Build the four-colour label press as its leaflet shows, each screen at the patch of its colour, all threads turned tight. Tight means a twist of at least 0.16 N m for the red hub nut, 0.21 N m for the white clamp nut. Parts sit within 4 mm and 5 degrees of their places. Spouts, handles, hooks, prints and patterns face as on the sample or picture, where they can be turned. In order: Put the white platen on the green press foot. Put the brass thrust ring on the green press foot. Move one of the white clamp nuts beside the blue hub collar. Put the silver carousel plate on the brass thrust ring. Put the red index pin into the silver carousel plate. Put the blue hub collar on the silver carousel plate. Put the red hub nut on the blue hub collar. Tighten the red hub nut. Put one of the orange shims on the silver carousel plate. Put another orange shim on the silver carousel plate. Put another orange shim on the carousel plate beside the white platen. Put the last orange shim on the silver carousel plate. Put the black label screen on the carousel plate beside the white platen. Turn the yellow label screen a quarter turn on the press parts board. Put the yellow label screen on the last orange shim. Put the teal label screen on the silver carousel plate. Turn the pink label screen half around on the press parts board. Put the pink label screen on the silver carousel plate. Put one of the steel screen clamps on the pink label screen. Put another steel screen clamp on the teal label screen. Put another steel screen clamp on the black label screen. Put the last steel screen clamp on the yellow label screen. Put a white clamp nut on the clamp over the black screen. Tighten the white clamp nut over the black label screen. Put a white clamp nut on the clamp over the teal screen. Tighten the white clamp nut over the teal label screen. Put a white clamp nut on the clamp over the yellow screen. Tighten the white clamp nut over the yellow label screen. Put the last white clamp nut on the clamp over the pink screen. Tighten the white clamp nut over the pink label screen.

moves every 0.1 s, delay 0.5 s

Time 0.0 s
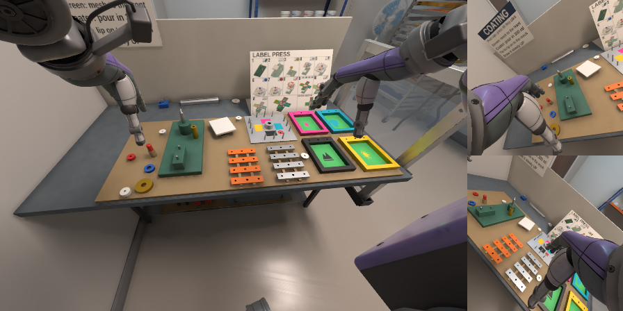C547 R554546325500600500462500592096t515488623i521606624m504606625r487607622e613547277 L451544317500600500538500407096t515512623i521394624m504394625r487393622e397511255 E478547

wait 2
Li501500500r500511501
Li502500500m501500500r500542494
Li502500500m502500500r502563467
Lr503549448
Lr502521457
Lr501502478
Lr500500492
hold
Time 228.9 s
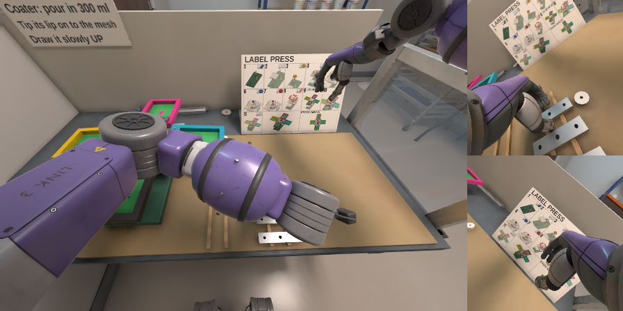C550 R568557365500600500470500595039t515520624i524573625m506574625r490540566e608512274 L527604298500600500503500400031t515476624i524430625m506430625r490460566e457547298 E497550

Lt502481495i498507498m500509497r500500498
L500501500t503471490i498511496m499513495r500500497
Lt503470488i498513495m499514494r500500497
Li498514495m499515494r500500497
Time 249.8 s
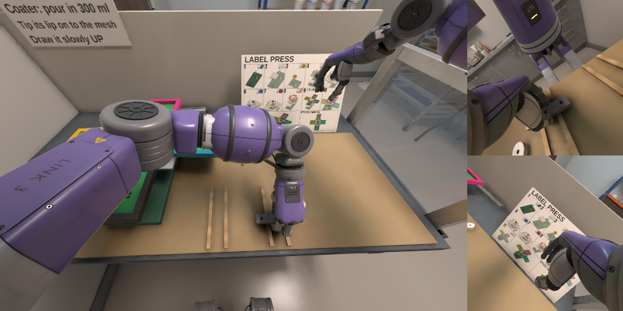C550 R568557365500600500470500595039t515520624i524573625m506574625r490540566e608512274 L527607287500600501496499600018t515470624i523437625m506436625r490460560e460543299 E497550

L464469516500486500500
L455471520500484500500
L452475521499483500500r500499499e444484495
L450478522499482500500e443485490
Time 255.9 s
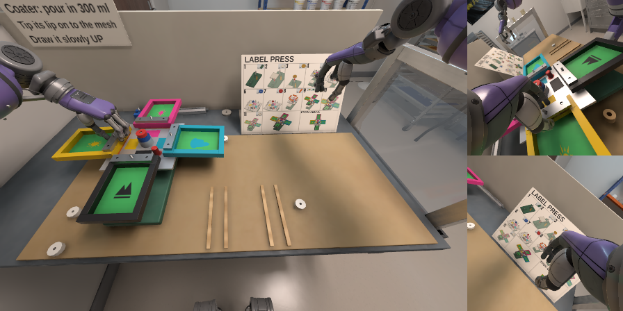C550 R568557365500600500470500595039t515520624i524573625m506574625r490540566e608512274 L406580340500600499400500495030t515476624i524431626m506432625r490458560e388530271 E497550

L486512447500476500500
L487517446500474499500
L489519448500474499500
L488521448500474500500
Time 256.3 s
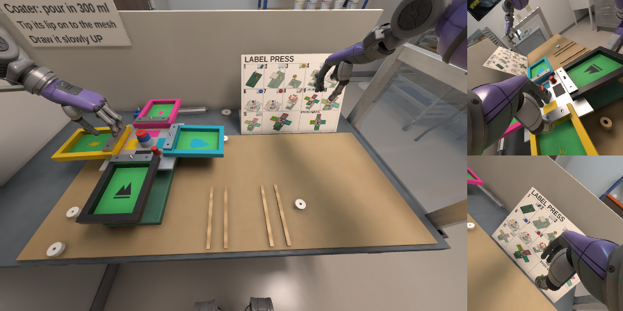C550 R568557364500600500470500595039t515520624i524573625m506574625r490540566e608512274 L405572335500600499401500485040t515480624i524425626m506426625r490460565e383526263 E497550

L488522450500474500500
L488524450500474500500e511496434
L488525450500474500500
L489525452500476500500
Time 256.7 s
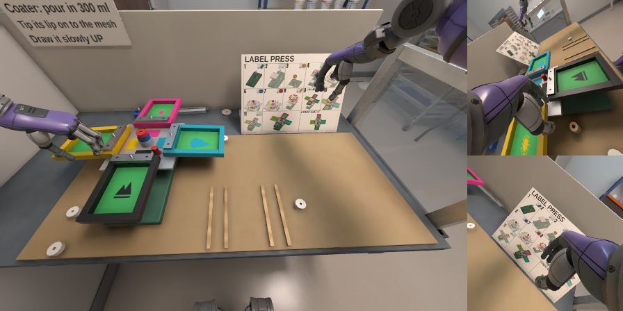C550 R568557364500600500470500595039t515520624i524573625m506574625r490540566e608512274 L400575314500600499411500453042t515482624i524424626m506424625r490460566e373527234 E498550

L489526454500479500500
L489525459500481500500
L492520470500485500500
L495515481500490500500e511498484
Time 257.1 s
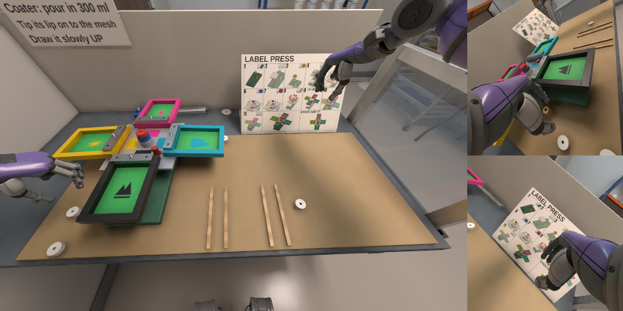C550 R568557365500600500470500595039t515520624i524573625m506574625r490540566e608512274 L395585293500600500436499423042t515482624i524424626m506424625r490460566e374526204 E497550

L498508491500495500500
hold
hold
hold
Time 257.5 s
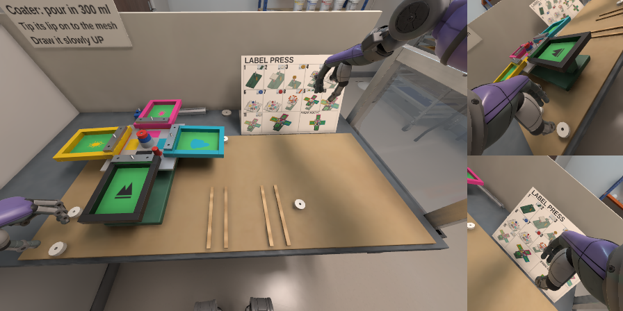C550 R568558365500600500470500595039t515520624i524573625m506574625r490540566e607512274 L390596274500600500464500407042t515482624i524424626m506424625r490460566e383523183 E497550

L500508501499500500500
L499515501
L499516501
L500513501t500496500i500504500m500503500
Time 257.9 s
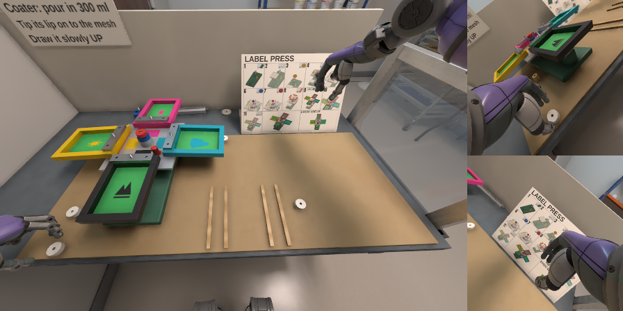C550 R568557364500600500470500595039t515520624i524573625m506574625r490540566e608512274 L389599268500600501473501404042t515482624i524424626m506424625r490460566e386521178 E497550

L500510500t500491500i500509500m500508500
L500509500t500489500i500511500m500512500
L500505500t501492499i500504499m500504499
Lt500501500i500502500m500501500
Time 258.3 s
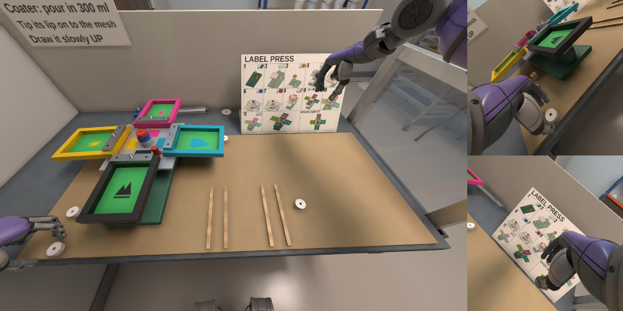C550 R568557364500600500470500595039t515520624i524573625m506574625r490540566e608512274 L389602269500600500473500404042t515482624i524424626m506424625r490460566e385521180 E497550

Lt501494499i499506499m500504499
Lt502481495i498513497m500511497r500500498
Lt503471490i498516495m499514495r500500497
Lt503471489r500500497
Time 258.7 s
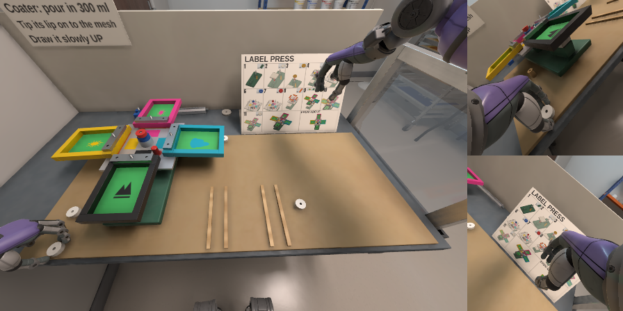C550 R568557364500600500470500595039t515520624i524573625m506574625r490540566e608512274 L389607269500600500473500404027t515474624i524432626m506432625r490460566e383522183 E497550

Lt503470489i498516495m499513495r500500497
Lt504470488r500500497
Li497517494m500514494r500500497
hold
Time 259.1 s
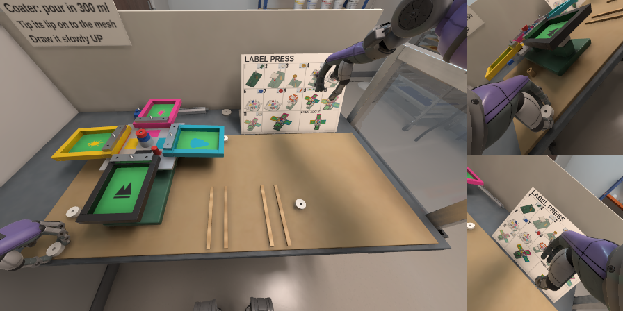C550 R568557364500600500470500595039t515520624i524573625m506574625r490540566e608512274 L389608269500600500473500404023t515473624i523435626m506435625r490460565e383522183 E497550

L500499501r500499497
L500490502500499500500
L500480505500496500500
L501473517500490500500t503472489i498516494r500499499e499495502
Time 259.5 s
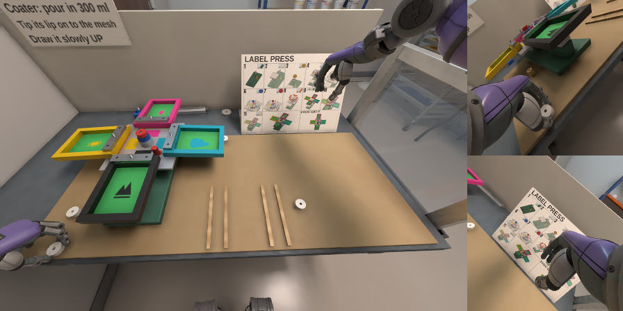C550 R568557364500600500470500595039t515520624i524573625m506574625r490540566e608512274 L389608269500600500473500404021t514471624i524435626m505436625r490460561e383522183 E497550

L503471530499485500500e493501511
L506473541499482500500t503473490i498516495m500513495r500499499e486506523
L508474547500478501500e483513534
L511476548501476501500
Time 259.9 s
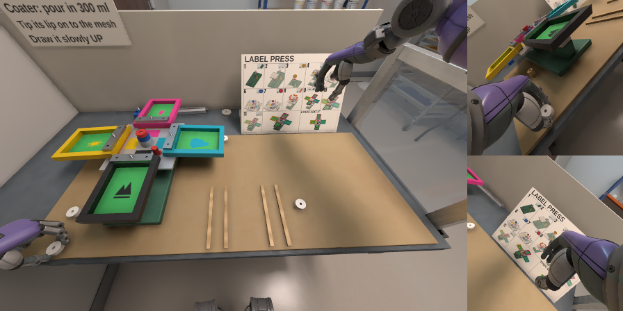C550 R568557364500600500470500595039t515520624i524573625m506574625r490540566e608512274 L389606269500600500474500404021t515471624i523435626m506436625r490459557e384521182 E497550

L514477548501474500500
L518477547501473500500
L523479546500472500500t503474491i497515495m500512495r500499500
L528479543500472500500
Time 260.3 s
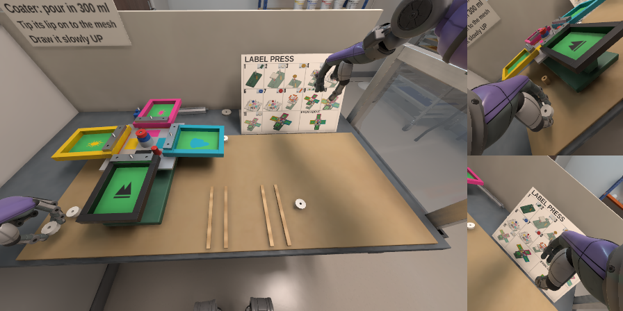C550 R568557364500600500470500595039t515520624i524573625m506574625r490540566e608512274 L390595280500600498492498400021t514471624i524435625m506436625r490458556e381522187 E497550

L532480538500472500500
L538481531500473501500t503475491e511497581
L544483523500474501500i498514495e520495579
L546485514500476501500
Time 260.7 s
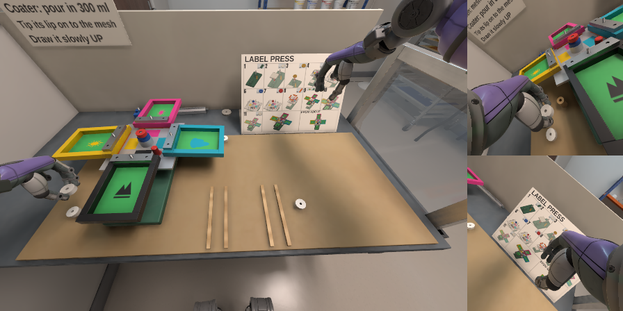C550 R568557364500600500470500595039t515520624i524573625m506574625r490540566e608512274 L395585300500600499528499404021t514471624i524435626m506435625r490457556e374526207 E497550

L542490505500480500500t503474491i498515495
L533495499500485500500e521493539
L521500496500489500500t503473490m499513495e517490525
L510501497
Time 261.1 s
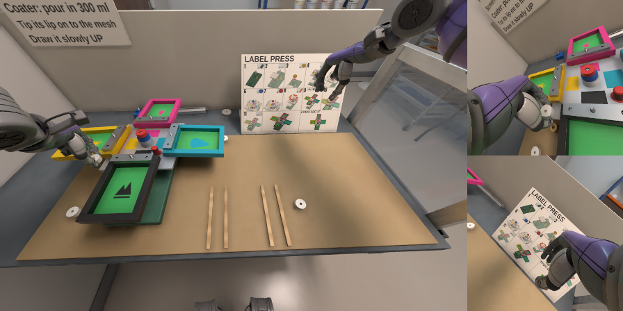C550 R568557364500600500470500595039t515520624i524573625m506574625r490540566e608512274 L409576316500600499563499423021t514471624i524435626m506435625r490457556e374527240 E497550

hold
L500501500499500500500
hold
hold
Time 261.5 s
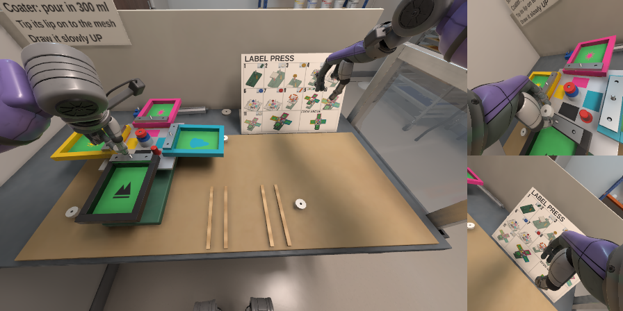C550 R568557364500600500470500595039t515520624i524573625m506574625r490540566e607511274 L426571320500600500583500444021t514471624i524435625m506435625r490457556e384525264 E497550

L500502499501500501500
L499505498e499498499
L499507499e499497499
L499506500e501495500
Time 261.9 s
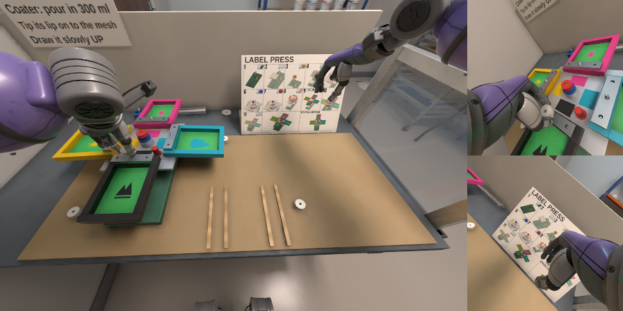C550 R568558365500600500470500595039t515520624i524573625m506574625r490540566e608512274 L429572319500600500586500449021t514471624i524435625m506436625r490457556e386524268 E497550

L500507500
L500508500t504474490
hold
hold
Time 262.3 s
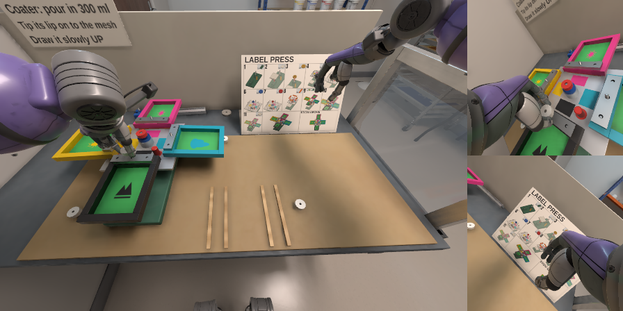C550 R568557365500600500470500595039t515520624i524573625m506574625r490540566e608512274 L429573319499600500586501449021t514471624i524435625m506436625r490457556e386523268 E497550

L500501500500524499500t503480494i498511497m500509496
L499501500499549498500t501493499i499504499m500503499
L499501500500560499500t500500501i501500500m500501500
L499501500500561500500t500499500i500501500m500501500
